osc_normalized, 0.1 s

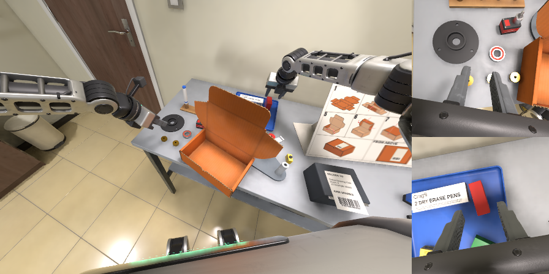R 633 -412 99, 37 -18 -91, -46 -89 -1, 50. L 496 108 129, 41 -40 -82, -73 -69 -3, 30. Base. Head -8 52. Camera 115 -10 492, 61 -9 -78, -14 -99 0

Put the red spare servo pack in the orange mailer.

[0.000, -0.001, 0.004, 0.000, 0.000, 0.000, 0.09, 0.000, 0.000, 0.000, 0.000, 0.000, 0.000, 0.45, 0.000, 0.000, 0.000, 0.000, 0.000]
